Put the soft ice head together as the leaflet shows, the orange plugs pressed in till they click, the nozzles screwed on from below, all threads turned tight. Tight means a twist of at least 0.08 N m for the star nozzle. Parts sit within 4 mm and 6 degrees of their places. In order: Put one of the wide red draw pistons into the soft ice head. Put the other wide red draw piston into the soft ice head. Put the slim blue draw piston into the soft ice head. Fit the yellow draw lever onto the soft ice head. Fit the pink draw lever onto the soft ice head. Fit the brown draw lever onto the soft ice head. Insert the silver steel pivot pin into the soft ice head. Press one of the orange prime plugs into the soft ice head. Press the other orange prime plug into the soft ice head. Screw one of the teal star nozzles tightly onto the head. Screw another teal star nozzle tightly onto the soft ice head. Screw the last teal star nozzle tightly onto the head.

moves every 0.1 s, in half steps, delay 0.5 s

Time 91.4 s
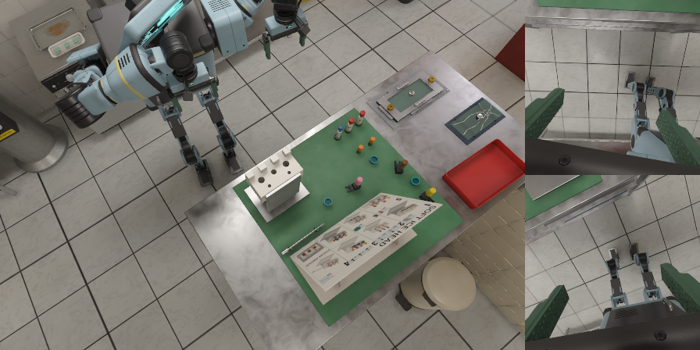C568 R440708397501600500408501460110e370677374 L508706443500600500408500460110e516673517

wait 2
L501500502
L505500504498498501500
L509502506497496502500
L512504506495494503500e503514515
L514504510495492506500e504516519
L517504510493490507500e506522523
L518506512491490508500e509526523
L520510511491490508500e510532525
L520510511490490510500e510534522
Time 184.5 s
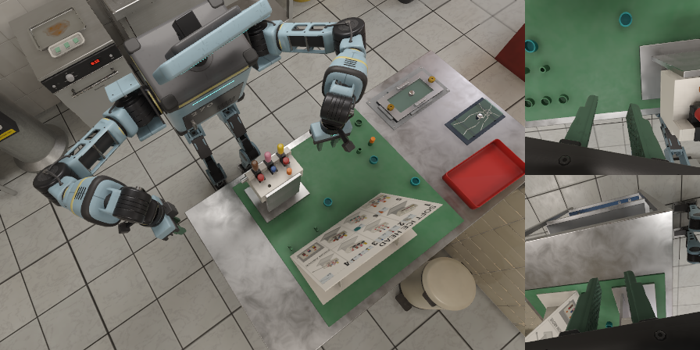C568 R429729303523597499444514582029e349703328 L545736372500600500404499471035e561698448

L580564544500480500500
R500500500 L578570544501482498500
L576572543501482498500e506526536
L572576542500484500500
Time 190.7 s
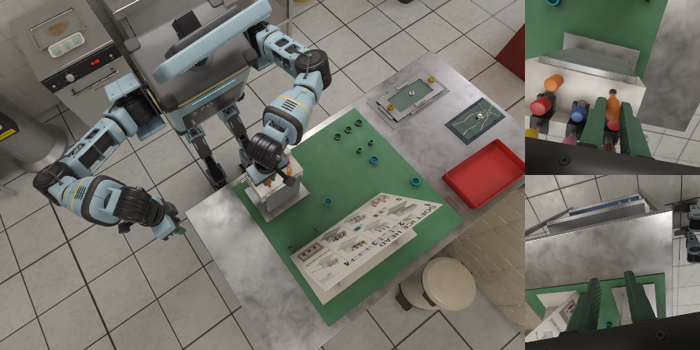C568 R429729303523597499444514582029e349702328 L494736341500600500418500443016e529692409

L500510500
L500508500
L500504500
hold
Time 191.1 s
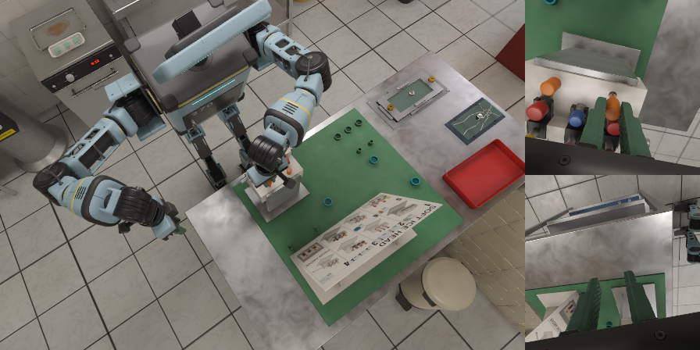C568 R429729303523597499444514582029e349702328 L494739341499600501417500444016e529694408

hold
L500508500
L500514500
L500518500
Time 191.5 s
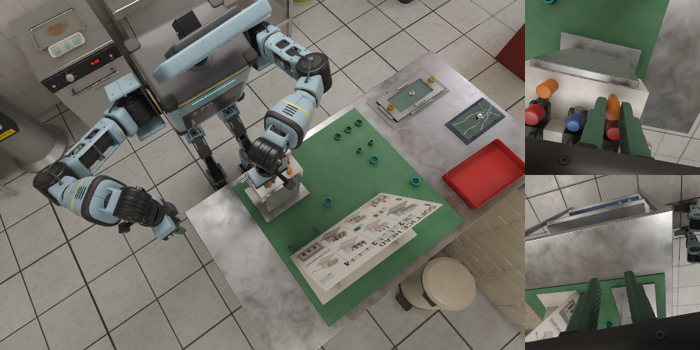C568 R429729303523597499444514582029e349702328 L494741341500600501417500444016e529694408

L500518500
L500520500
L500522500
L500526500502500501500
L500526500
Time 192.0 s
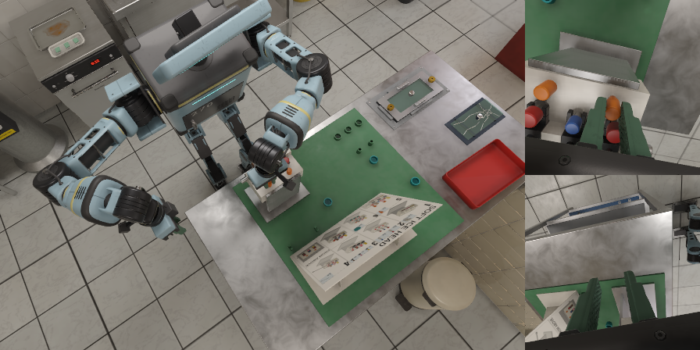C568 R429729303523597499444514582029e349702328 L494743341500600501417500444016e530695408

L500522500
L500520500
L500514500
L500506500502500501515
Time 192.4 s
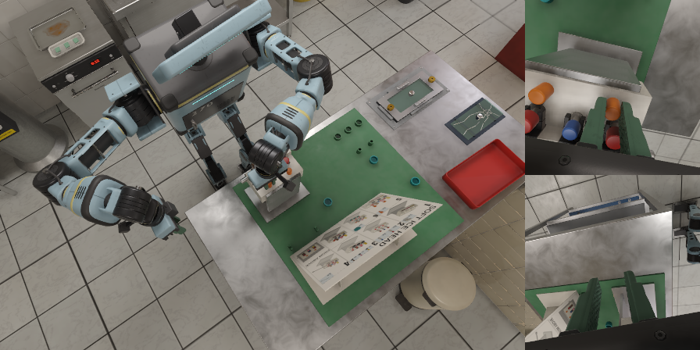C568 R429729303523597499444514582029e349702328 L494745341499600500417500444017e530697408

hold
L500500500
hold
hold
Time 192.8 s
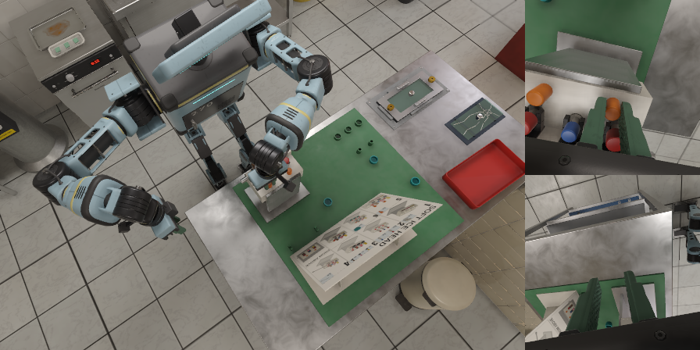C568 R429729303523597499444514582029e349702328 L494745341499600500417500444016e531697408

hold
hold
Re500500500 L501474498e492480504
L507448498500500500521
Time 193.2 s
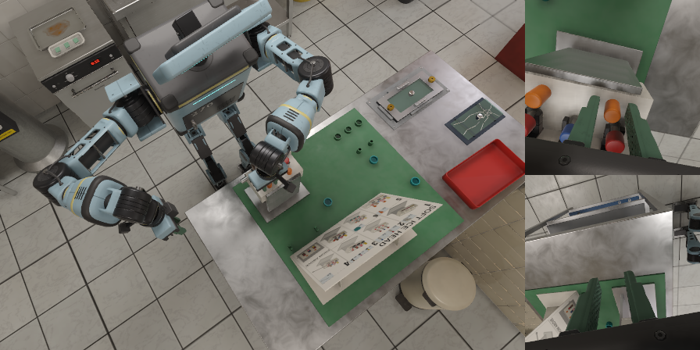C568 R429729303523597499444514582029e349702328 L494746341499600501417499444031e531697408

L531446500500502500500
L565466500500504500500
L593494498500506500500
L606520498500508500500
L601546498498508499500e540524521
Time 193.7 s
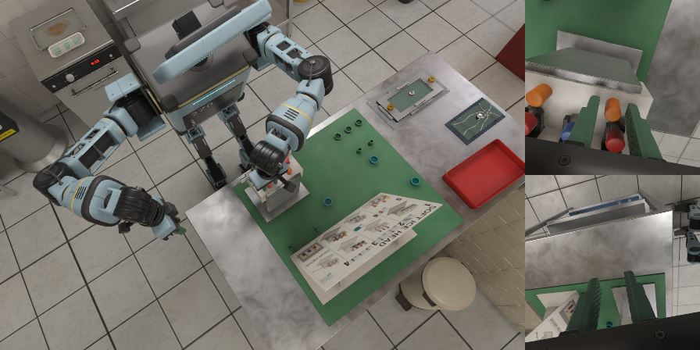C568 R430729303523597499444514582029e349702328 L494742341499600501418499443031e530694408

L593564498498508499500
L582578499498510499500
L577588499501510498500
L569594498501510498500
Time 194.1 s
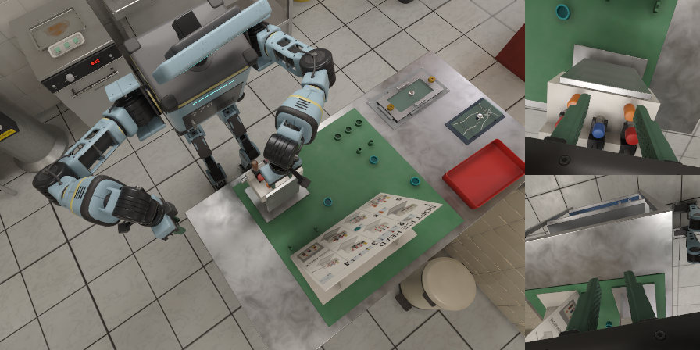C568 R429729303523597499444514582029e349702328 L506736340499600501416499446052e533694411

L564596499498508499500
L557598501498508499500e516544506
L551596501498506499500
L535584498500504500500
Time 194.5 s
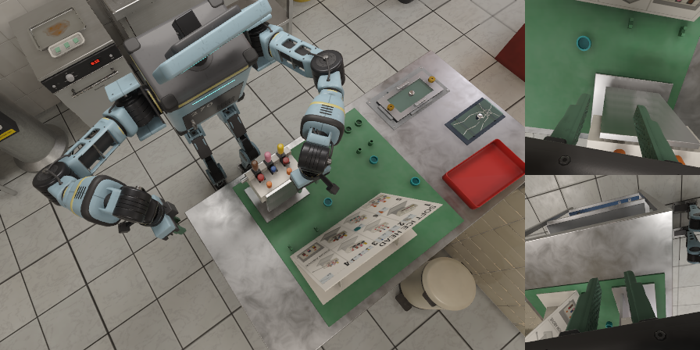C568 R429729303523597499444514582029e349702328 L529751340499600500412499452052e543704416

L520568498500502500500
L507538498
L502512501
hold
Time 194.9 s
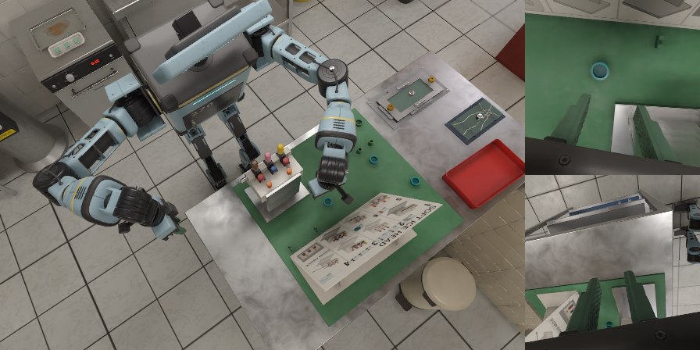C568 R429729303523597499444514582029e349702328 L542772340500600500409500458052e547715417

hold
L503516497
L505534497
L503542500
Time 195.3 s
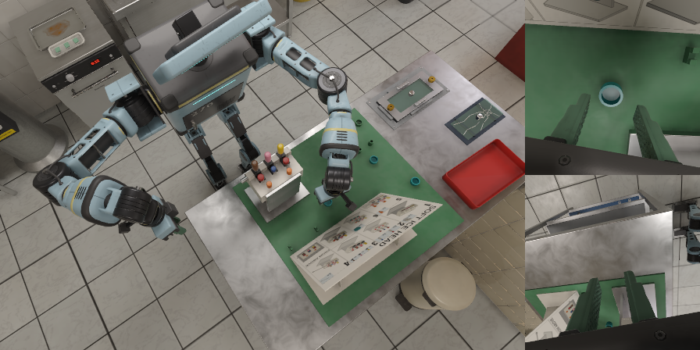C568 R429729303523597499444514582029e349702328 L546784340500600500409500459052e547720416

L500534500
L500522500
hold
hold
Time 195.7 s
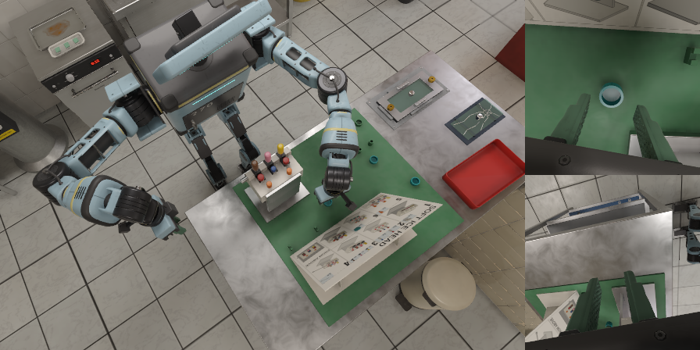C568 R429729303523597499444514582029e349702328 L547786339500600500409500459052e546722416

L498500499500502500460
L500500500500502500460
L500500500500500500460
L500500500500500500464
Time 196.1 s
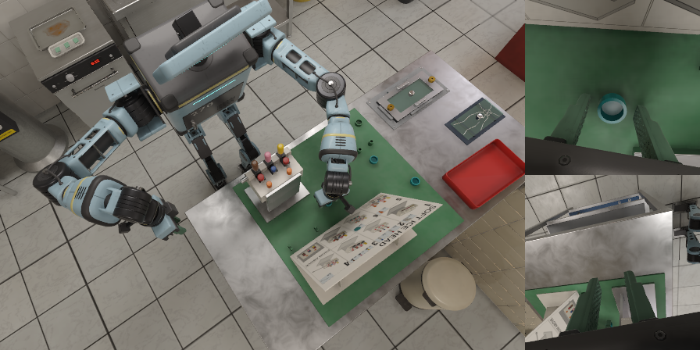C568 R429729303523597499444514582029e349702328 L547792339500600500409500459052e546725416

hold
hold
hold
hold
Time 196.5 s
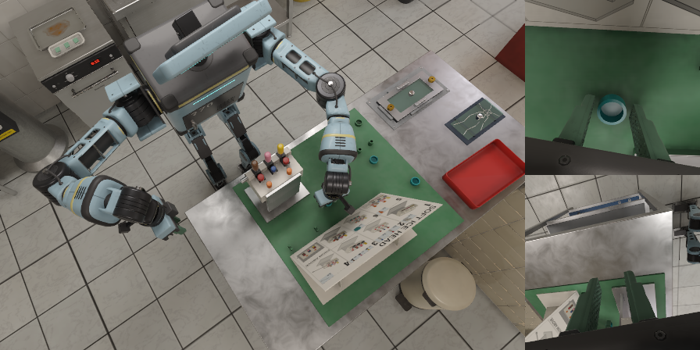C568 R429729303523597499444514582029e349702328 L547792339500600500408500460031e546725416

L502468501
L500434503e506460508
L503406503e505444510
L502402504
L500412500500498500500
L498430496
